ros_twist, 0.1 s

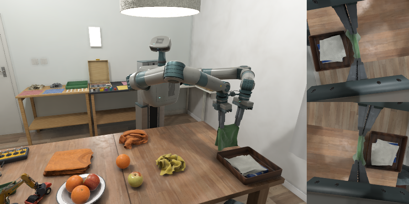R 543 137 191, 2 12 -99, 97 -25 -1, 3. L 573 253 191, -3 -12 -99, -97 25 0, 3. Base. Camera 1240 -803 712, -81 50 -32, 52 85 0

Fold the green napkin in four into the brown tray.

right_twist: {linear: {x: 0.030, y: -0.007, z: -0.041}, angular: {x: 0.00, y: 0.00, z: 0.00}}
right_gripper: {position: 0.006}
left_twist: {linear: {x: 0.040, y: -0.003, z: -0.046}, angular: {x: 0.00, y: 0.00, z: 0.00}}
left_gripper: {position: 0.004}
cmd_vel: {linear: {x: 0.000, y: 0.000}, angular: {z: 0.00}}
